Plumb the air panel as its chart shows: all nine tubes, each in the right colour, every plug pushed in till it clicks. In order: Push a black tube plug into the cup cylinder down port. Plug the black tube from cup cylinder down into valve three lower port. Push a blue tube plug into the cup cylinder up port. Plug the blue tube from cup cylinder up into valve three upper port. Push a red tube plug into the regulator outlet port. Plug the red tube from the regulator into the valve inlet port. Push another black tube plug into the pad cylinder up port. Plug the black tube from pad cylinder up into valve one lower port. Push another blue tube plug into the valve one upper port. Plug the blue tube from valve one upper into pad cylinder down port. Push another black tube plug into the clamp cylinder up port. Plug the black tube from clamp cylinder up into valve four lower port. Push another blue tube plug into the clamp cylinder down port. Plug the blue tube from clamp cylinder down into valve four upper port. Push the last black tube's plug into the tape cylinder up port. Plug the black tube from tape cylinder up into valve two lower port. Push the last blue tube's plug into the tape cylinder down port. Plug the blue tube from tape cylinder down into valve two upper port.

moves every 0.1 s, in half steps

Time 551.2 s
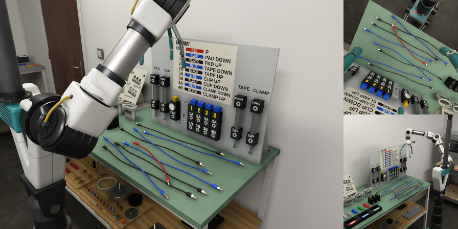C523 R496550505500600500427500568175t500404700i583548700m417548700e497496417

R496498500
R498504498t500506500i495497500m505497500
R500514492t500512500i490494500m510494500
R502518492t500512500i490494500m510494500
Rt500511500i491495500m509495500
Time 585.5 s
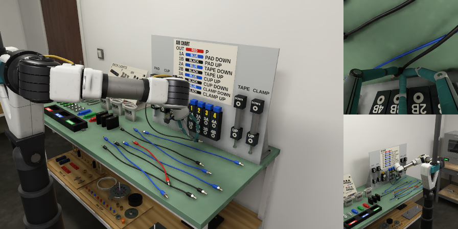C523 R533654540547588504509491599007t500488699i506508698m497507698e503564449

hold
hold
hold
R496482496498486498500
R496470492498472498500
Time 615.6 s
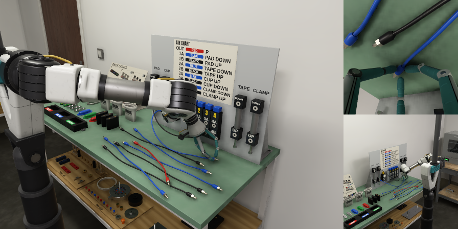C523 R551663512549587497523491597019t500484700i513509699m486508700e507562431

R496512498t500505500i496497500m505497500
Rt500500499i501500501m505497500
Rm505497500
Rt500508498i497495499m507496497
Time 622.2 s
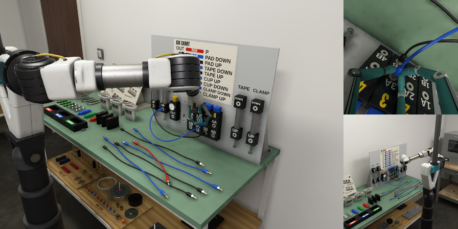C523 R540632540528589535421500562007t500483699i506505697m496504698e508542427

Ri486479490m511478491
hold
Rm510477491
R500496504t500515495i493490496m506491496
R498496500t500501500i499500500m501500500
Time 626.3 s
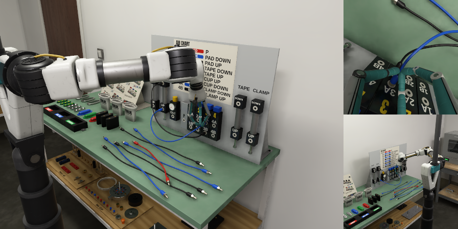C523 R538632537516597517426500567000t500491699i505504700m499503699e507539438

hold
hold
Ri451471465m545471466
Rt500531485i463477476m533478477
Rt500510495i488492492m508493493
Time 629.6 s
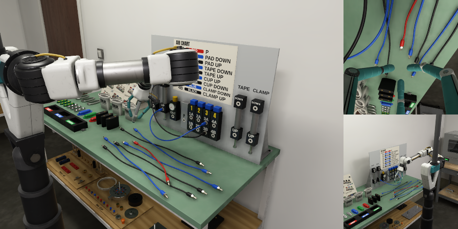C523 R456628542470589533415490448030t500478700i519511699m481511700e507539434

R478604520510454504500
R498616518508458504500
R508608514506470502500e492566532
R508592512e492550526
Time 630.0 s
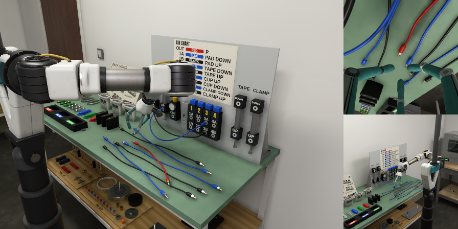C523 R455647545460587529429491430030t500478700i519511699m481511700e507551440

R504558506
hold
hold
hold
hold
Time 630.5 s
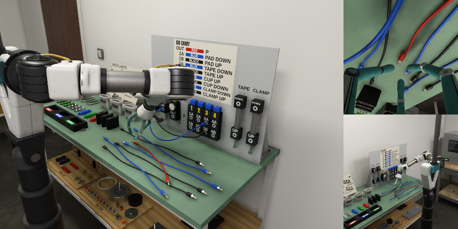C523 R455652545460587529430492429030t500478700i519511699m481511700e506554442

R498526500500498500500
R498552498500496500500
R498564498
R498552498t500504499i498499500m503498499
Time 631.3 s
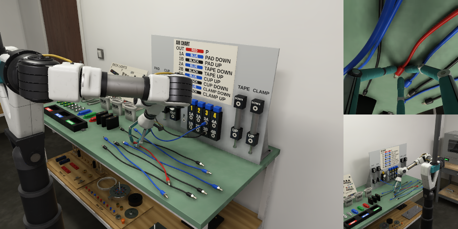C523 R456664545460587528431491428018t500484699i512509699m487508700e505561444

Rt500498500i502500501m504497500
R496506500m504497500
Rm500499500
Rt500508498i493493498m511494496
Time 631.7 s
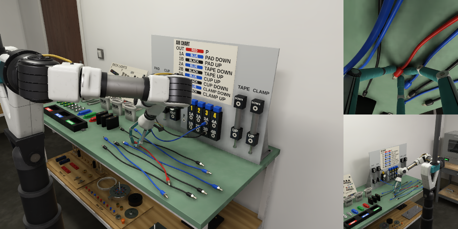C523 R456664545460587528431492428015t500483699i509509698m490506700e505561444

Rt500518494i482486493m522487490
Rt500525490i474482486m530482484
R496496498i476483487
R494486498t500524491
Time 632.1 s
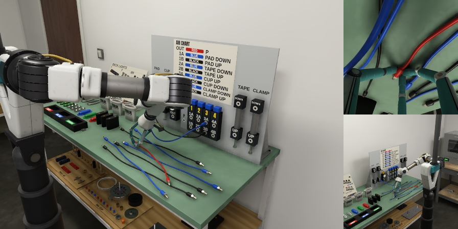C523 R456665545460587528431492428007t500485698i505507697m496506698e505562444

R496472498e504482496
R496460500t500517495i485487493m516487492e504478496
R498450500t500516495e506470492
R496448500500498500500
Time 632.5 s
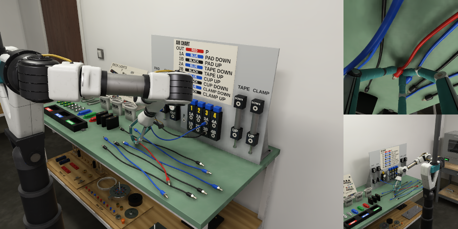C523 R456660545460587528431492428008t500485698i505507697m496506698e505558443

R496458500
hold
hold
hold
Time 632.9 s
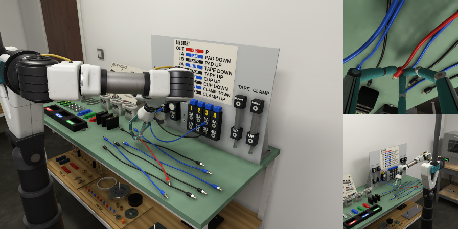C523 R456655545460587528432492427008t500485698i505507698m496506698e506556443

hold
hold
hold
hold
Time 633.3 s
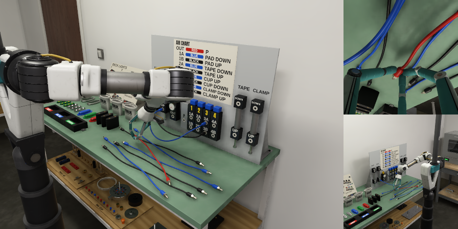C523 R456655545460587528432491427008t500485698i505507698m496506698e506556443

R482494482500510498500
R465488464500520496500
R451482447500532494500
R447478443500540492500
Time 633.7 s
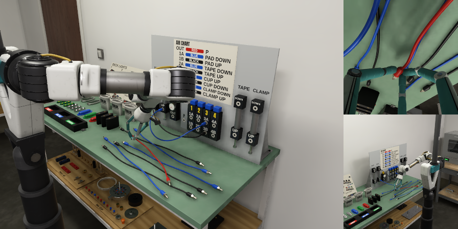C523 R452653541464588531425493434008t500485698i505507698m497506698e507554438

R453472447500546492500
R469464460500548492500
R498462484502550492500
R524464510502550492500
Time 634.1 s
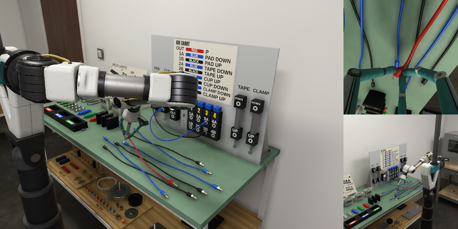C523 R448648534478589539410497456008t500485698i505507698m497506698e508557430

R540470527500550490500
R549474537500550490500
R551476541500550490500
R551478541500550490500e496500530
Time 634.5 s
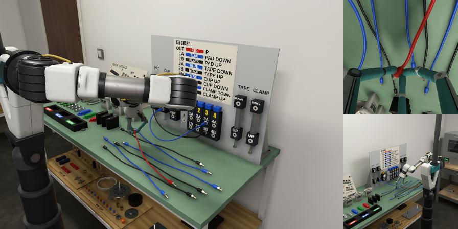C523 R457644539494590543401502483008t500485698i506507698m497506698e507559433

R551480541500550490500e495500538
R549482543500550490500e493500544
R549484545500550490500e491502548
R547486547502548490500
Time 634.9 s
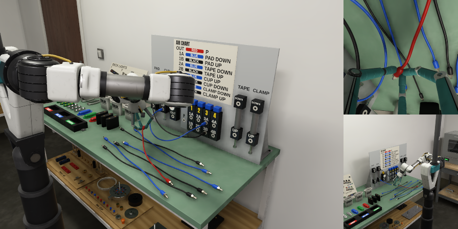C523 R467641546511590542401507512008t500485698i506507698m497506698e506559440

R547488549502548490500
R545490549500550490500
R545492551500550490500
R545494555500550488500
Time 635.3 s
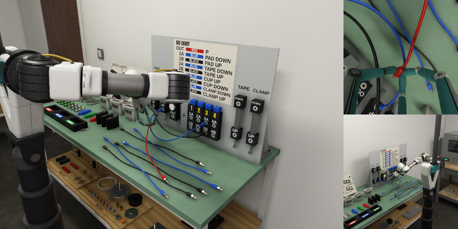C523 R476640554527589537409512539008t500485698i506507698m497506698e503560451

R545498559500550488500
R547498561500548490500e463504583
R553500567500536492500
R557498569500524494500
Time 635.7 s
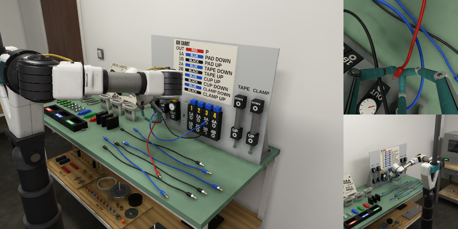C523 R485640564541587527423516562008t500485698i506507698m497506698e497561464

R553500561t500518494i483487491m517486491
R543498549t500521493i480485490m520484489
R524498530t500523492i477483488m522483487
R510496514t500524491i476483487m524482486
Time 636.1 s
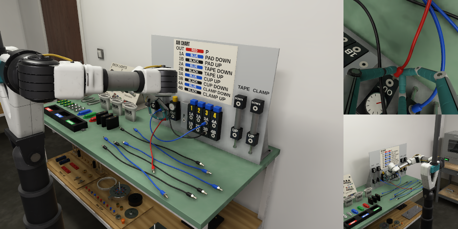C523 R494641573543587525427518566007t500485698i505506698m497506698e494561470

hold
hold
hold
hold
R504498508502504498500
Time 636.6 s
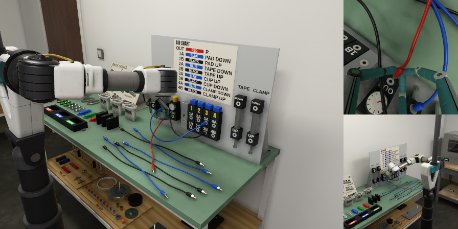C523 R494640574543587525426518565007t500485698i505506698m497506698e493561470

R510500516504506496500
R512500520
R512500518
R510496514
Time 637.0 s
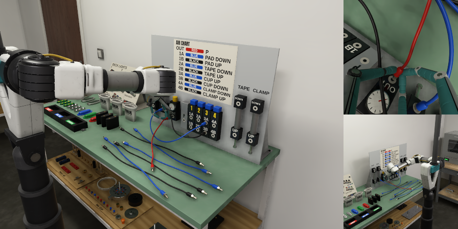C523 R496641576545586526428517568007t500485698i505506698m497506698e492562472

R510496514
R510496514
R510496514
hold
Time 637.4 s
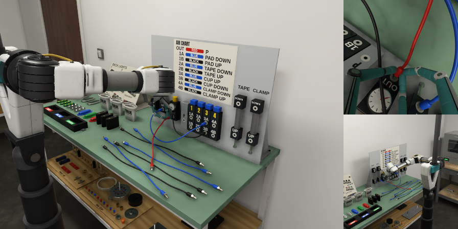C523 R498641578545586525428518568007t500485698i506506698m498506697e491562473

hold
hold
R500498502m522482487
R498498498t500517494i484488491m514487491
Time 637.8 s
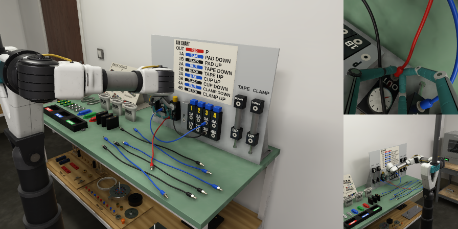C523 R498641578545586525429518568007t500485698i506506698m498506697e491562474

R496498498t500504499i500497499m497497499
Rt500495501i511504502m485504502
Rt500494501i513504502m483505502
R494498498498500502500t500494501i514504502m483506502
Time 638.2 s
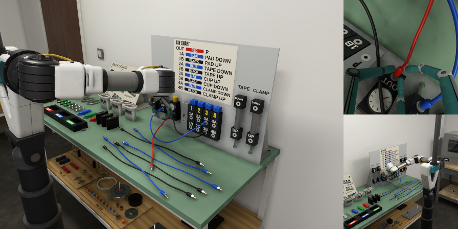C523 R498641578545585526429517568022t500481699i515509699m486508699e491562473

R490498494488502510500t500496501i505502501m490504501
R486496488478504520500t500499500i500501500m494502501e488480522
R484496488470504526500t500501499i498499499m499501500
R482496488468504528500t500509498i489494497m512494497
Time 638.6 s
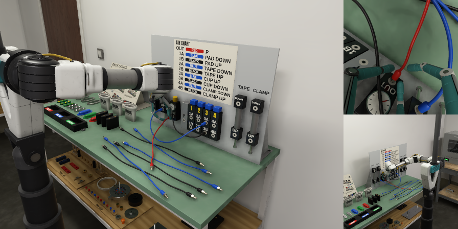C523 R497641576538591517428518567034t500478699i519511699m477512700e490560476

R482498490476502522500t500521493i474485489m529484489
R488498490t500533486i460477479m542476479
Rt500535484i460477476m540477476
R498498494
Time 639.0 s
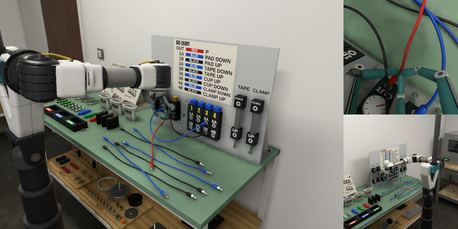C523 R495642574529595507427517566001t500490696i504504694m496503694e488558479

hold
R500496498
Ri463477477
R498496500m535479478
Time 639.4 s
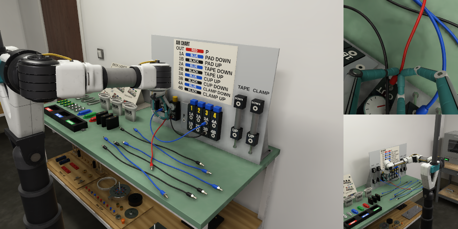C523 R495641574529595507427517566001t500490696i504504695m496503694e488558479

Rt500531486i467479480m532481481
R498496502t500524491i475484487m524485489
R500494504t500516495i484490493m515491494
R502492504t500514496i487491495m512492496
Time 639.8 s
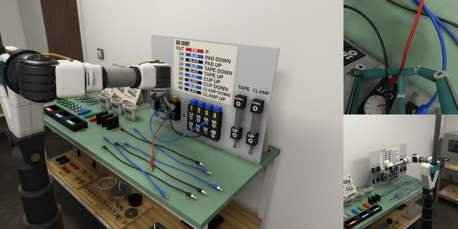C523 R495641574529595507427517566002t500490697i505504696m496503695e488558479

R504492508t500517494i483489492m516490493
R508494510t500521492i478486489m521487490
R510496514t500526489i473483485m525484486
R510496514t500529487i469480482m529482483
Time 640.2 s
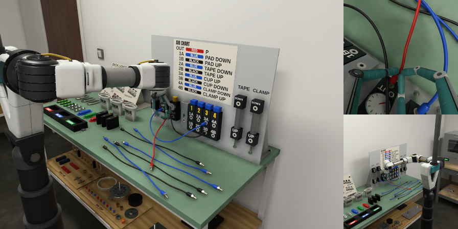C523 R496641575529596506427517566001t500490697i504504696m496504695e487558480

R510494514t500533485i465478478m533479480
R512494516t500536482i461476474m537477476
R512494516
R514494516t500536482
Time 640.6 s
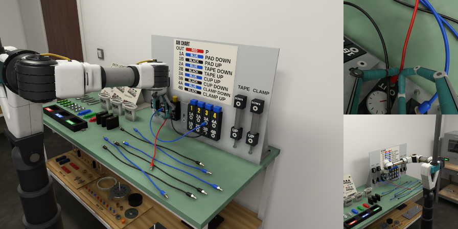C523 R496641576529596506427517566001t500490697i504504696m498504695e486558481

R514496516
R514496516
R508496510
R504496504i460476474
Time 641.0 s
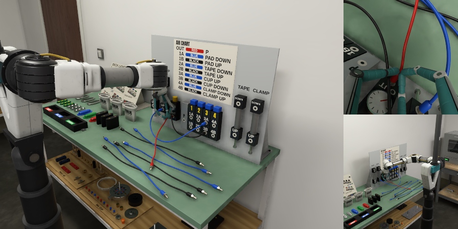C523 R497641576528596506427518566001t500490697i505504696m498504695e485559482

R500496500
R498496498
R498496498
hold
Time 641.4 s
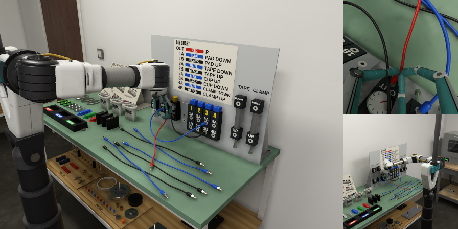C523 R497641576529596507427518566001t500490697i505504696m498504695e487559481

hold
R498496502
hold
hold
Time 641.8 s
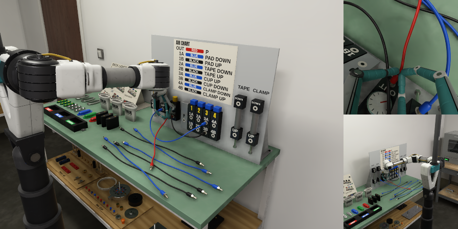C523 R497641576529595507427518566001t500490697i505504696m498504695e487559480

hold
Rt500533485i464478478m532479480
Rt500518493i481488490m516488492
Rt500500501i502500501m496500502
Rt500494502i509504503m488504504
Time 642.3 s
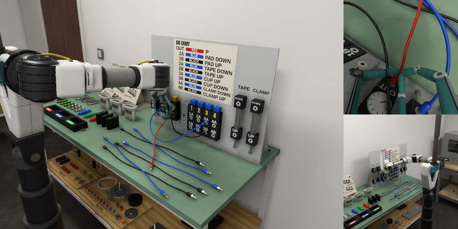C523 R497641576529595507427518566002t500489698i505504697m497504695e487559480

Rt500493502i511505503m486505505
Rt500493502i511504503m487505504
Rt500498500i504501501m491503502
Ri499499500
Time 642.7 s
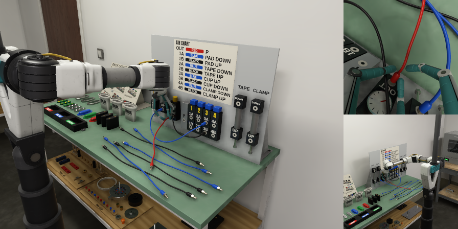C523 R497641576529595507427517566024t500482700i517509700m483509700e487558480

R490486496t500495499i502502499m492503500
R480468488500502500500t500494500m494503500
R466450476500508500500i503502500e514470486
R451436461502518498500
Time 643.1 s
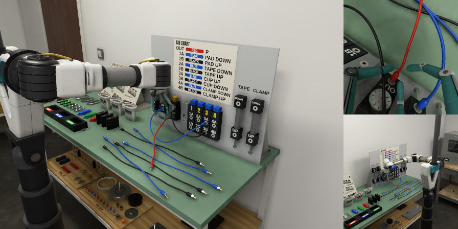C523 R495637575529595507428517567034t500478699i518511699m476512700e488557479

R445436451504528498500t500504499i495497499m507497498
R447442453504538496500t500511497i486492496m517492495
R451452457506544496500t500501500i498499500m504499499
R455458461504548496500t500496501i506503501m497502501
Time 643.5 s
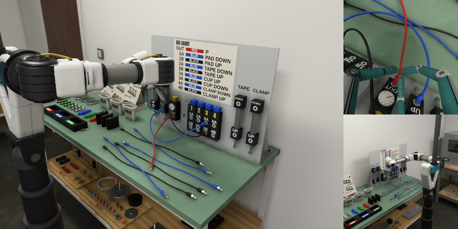C523 R487628567532595504442516580013t500485697i509506697m489507697e491552476

R457462461506548496500t500494502i509505502m492505503
R459466459504548496500m495503502
R461470457504548496500m496503501
R463476453504550496500e502486498
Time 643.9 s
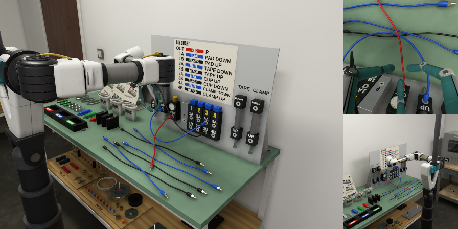C523 R482623560534594499463514592030t500479699i518510699m481511700e491551476

R467482448506550496500m499501500e506468494
R473488442506548496500
R477496440506548496500m501499499
R483506438506548496500m502499499
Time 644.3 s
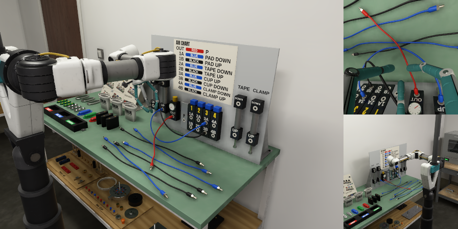C523 R476620550535593493493510599031t500479699i518510699m479512700e493547474

R489512440506548496500m502499499
R493518440506548496500m501499500
R495520440506548496500m501499500
R497522442504548496500
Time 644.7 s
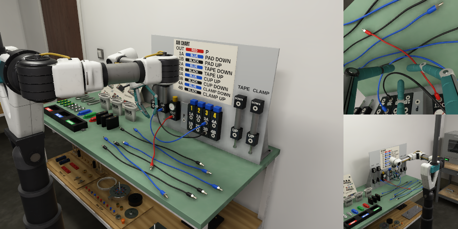C523 R475623540534593487521506598030t500479699i518510699m481511699e495550469

R499524442504548496500
R497524444502548496500
R499526444500548494500
R497526444498548492500
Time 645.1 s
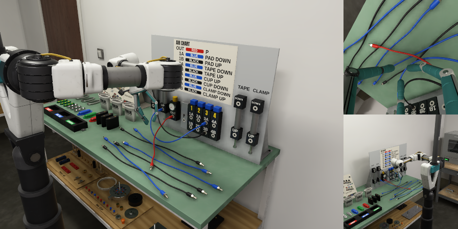C523 R475627529532593479547504588030t500479699i518510699m481511699e497554465

R499526444498548492500
R499524444498548492500
R499524442498548492500
R499524444498548492500
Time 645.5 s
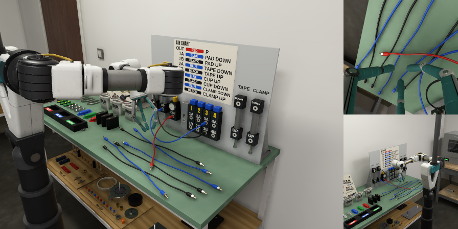C523 R476631521529591471567502574030t500479699i518510699m481511699e499558461

R499524444498548492500e510404492
R499526444498548494500
R503520444498550492500
R501524440498550494500
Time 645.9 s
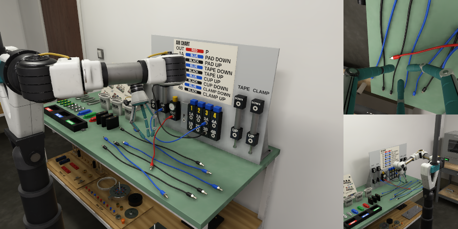C523 R476636510523589462587499550030t500479699i518510699m481511699e500547459

R503524442498548494500
R503526442498548494500e514486468
R503526442498548492500
R503528444498548492500
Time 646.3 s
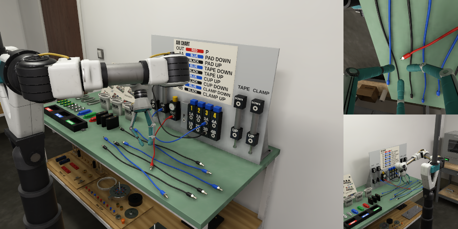C523 R476640500515588455597496524030t500479699i518510699m481511699e503546454

R511536450498546492500
R527548460498546494500
R540552481500538494500
R546548511500524496500
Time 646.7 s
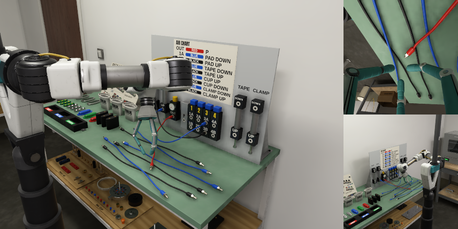C523 R480648492506587452600492498030t500479699i518510699m481511699e505549448

R536534525500512498500
R520518522
R506506512
hold
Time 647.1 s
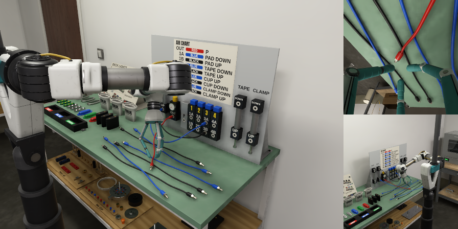C523 R484652496504587451599492493030t500479699i518510699m481511699e504552450

hold
hold
R490526498512498498500
R484550498520496498500e508518470
